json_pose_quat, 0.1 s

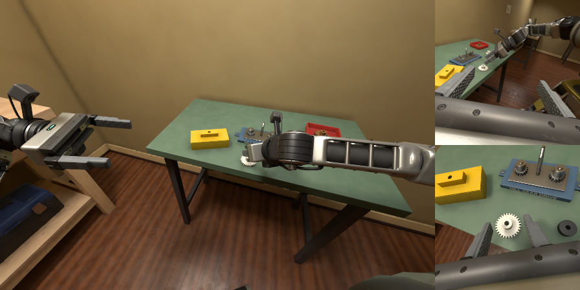R 455 -250 67, 72 -5 -69, -7 -100 0, 55. L 429 110 214, -21 -97 -15, -97 22 -5, 110. Camera 121 -24 423, 73 -21 -65, -28 -96 0
{"right": {"position": [0.455, -0.250, 0.067], "rotation": [0.015, 0.920, -0.030, 0.391], "gripper": 0.055}, "left": {"position": [0.429, 0.110, 0.214], "rotation": [0.496, 0.462, -0.602, 0.421], "gripper": 0.110}}

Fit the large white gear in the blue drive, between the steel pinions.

{"right": {"position": [0.456, -0.246, 0.065], "rotation": [0.013, 0.920, -0.029, 0.390]}, "left": {"position": [0.429, 0.110, 0.215]}}
